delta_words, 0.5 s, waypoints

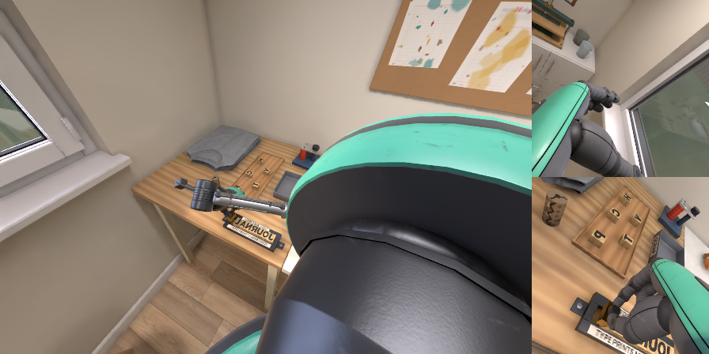R -103 532 393, -1 100 0, 44 1 90, 2, tips 15 35 124, 16 59 126, 7 45 63, -10 43 56, -22 42 51. L -533 -18 -235, -89 24 38, 36 -14 92, 96, tips 15 12 123, 21 -106 124, 4 -106 125, -13 -107 122, -28 -104 102. Base. Head -52 42. Camera 606, 2 68 73, 100 -3 0

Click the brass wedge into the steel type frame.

R right 4 down 5 away 3 tipaway 2 ccw 2 tipright 1 close 2t501513496i502487496m500500501r500500500l500500500 L right 0 B500500500
